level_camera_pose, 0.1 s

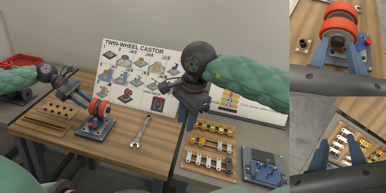R 148 442 529, 0 100 0, -46 0 89, 34. L -208 575 786, 82 51 -26, -31 0 -95, 34. Base. Camera 665, 3 56 83, 100 -6 0
R537611382500600500454500589034 L448644447582551474469500405034 B500500500

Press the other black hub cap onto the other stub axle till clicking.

L444634448
